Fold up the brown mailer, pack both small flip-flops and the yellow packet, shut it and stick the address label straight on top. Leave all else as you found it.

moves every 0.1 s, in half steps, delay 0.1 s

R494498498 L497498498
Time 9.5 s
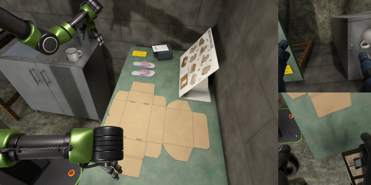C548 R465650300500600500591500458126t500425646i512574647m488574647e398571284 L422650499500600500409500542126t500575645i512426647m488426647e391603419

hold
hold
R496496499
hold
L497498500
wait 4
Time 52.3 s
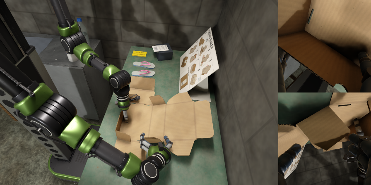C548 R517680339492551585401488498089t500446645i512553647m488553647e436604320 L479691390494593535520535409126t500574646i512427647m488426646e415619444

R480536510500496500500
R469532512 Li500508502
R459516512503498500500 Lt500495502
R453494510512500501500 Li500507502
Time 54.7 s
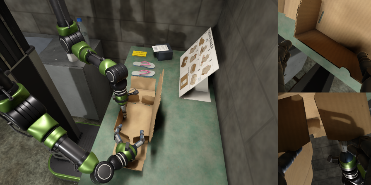C548 R490679348512523597402488515087t500448645i512553646m488551647e402618333 L479675392506592539518538409126t500574646i512430648m488427646e411619447

Ri500497500 L526384542505580459500t500499500i500498499m500501500
L531402553510598470500t500494502i500504501m500505502
L536416559516604475500t500501499i500499499m500501499
Ri500497501 L540432564523606475500t500494502i500505502m500505502
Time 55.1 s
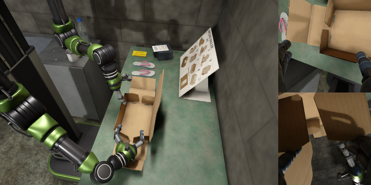C548 R489679348512523597402488515087t500447645i512552646m488551647e403618333 L484657400543585530480541411121t500570647i512431648m488431648e402619456

Ri500497501 L542442568529604477500t500501498i500499499m500500499
Ri500496501 L543456574534604481500t500494501i500505501m500505501
Ri500496500 L545466578537602483500t500502498i500499498m500499498
L545478583541602485500t500494502i500504501m500505501
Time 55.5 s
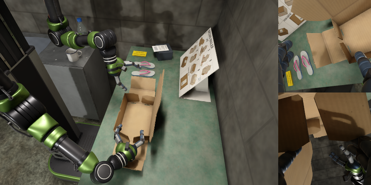C548 R489679348512523597402488515087t500447645i512551647m488551647e403618333 L491648412566575510441559445115t500566647i512434648m488434648e394618458

Rt500495500 L546488586542602486500t500502499i500498499m500498499
Ri500497500 L548502587542602491500t500497501i500502501m500503501
L548512587539602494500t500503498i500499499m500498499
Rt500496499 L546524586534604498500t500495501i500504501m500505501
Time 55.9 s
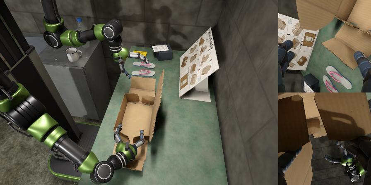C548 R489679348512523597402488515087t500447646i512550647m488551647e403618333 L499647426570570485429570501114t500566647i512434648m488435648e392618453

L543532584528606499500t500501499i500500499m500499499
L539542578521608498500t500493501i500504501m500505501
Ri500498500 L534550575514608498500t500502499i500499499m500499499
Rt500495500 L530558567504608495500t500495501i500503501m500504501
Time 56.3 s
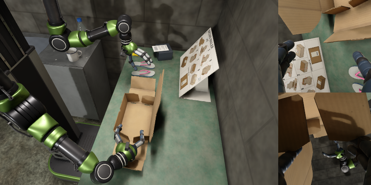C548 R490679348512523597402488515085t500448645i512550647m488551647e403618333 L505653438552573455447568550108t500562647i512437648m488438648e402619449

L526562559495608494500t500503499i500499499m500498499
L520568550483606490500t500496500i500502500m500502500
L516572542471602489500t500502499i500499499m500499499
L509580532462592494500t500497500i500502500m500503500
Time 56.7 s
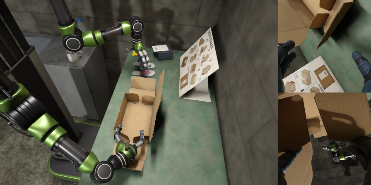C548 R490679348512523596402488516086t500448646i512551646m488551647e402618333 L508664447518566427488575565106t500561647i512438648m488438647e418619452

L505584524458580504500t500503499i500498499m500498499
Ri500498501 L501566516468558506500i500499499m500498499
Ri500499501 L500538507481532506500
L497516500
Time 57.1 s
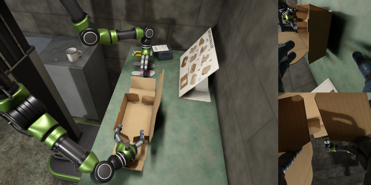C548 R490679348512523596402488516086t500448646i512551647m488551647e402618333 L508675450486549414508587548110t500564646i512437647m488437647e435615459

Ri500498500
hold
Ri500497500
hold
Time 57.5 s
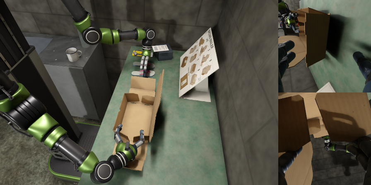C548 R490679348512523597402488515086t500448646i512551647m488551647e403618333 L507676450485548414508588548110t500564646i512437647m488437646e436615459

hold
L503500500
Rt500494499
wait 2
Ri500497500
R502516501t500500499i500495500m500497500
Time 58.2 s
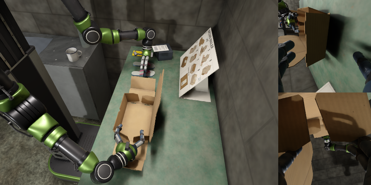C548 R490679348512523597402488515086t500448645i512551647m488551647e403618333 L508676450485548414508588548110t500564646i512437647m488437646e436615459

R502516501502500504500t500503500i500498500m500498500
R502516501t500507500i500495500m500494500
R500516500t500510500i500490500m500491500
R500516500500498503500t500508500i500489500m500491500
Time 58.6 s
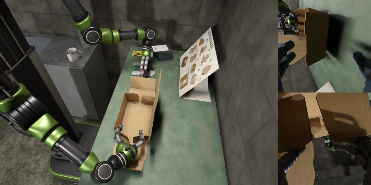C548 R490679348513523597402488516071t500459645i512548646m488545647e403618333 L508676450485548414508588548110t500564646i512437647m488437646e436615459

Rt500506500i500490500m500492500 L500500497
Rt500501500i500493500
R496512502502500501500t500497500i500497500m500499500
Rt500495500i500499500m500502500
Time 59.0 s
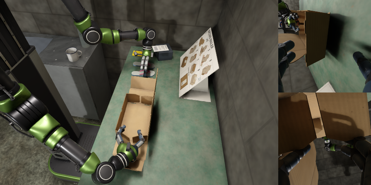C548 R491680348512523597402488515058t500464645i512541646m488538647e404618332 L508676449485548414508587548110t500564646i512437647m488437646e436615459

Rt500494501i500500501m500503500
Ri500501501m500503500
Rt500494500i500501500m500503500
hold
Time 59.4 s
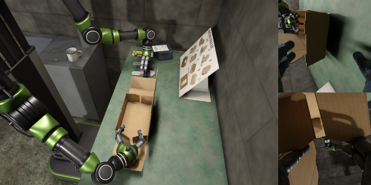C548 R490680348512523597402488515063t500462645i512543647m488541647e404618333 L508676449485548414508588548110t500564646i512437647m488437646e436615459

hold
Rt500495500m500501500 L503514490494502501500
Rm500501500 L505530479486502502500
Ri500500501 L502530460478502503500
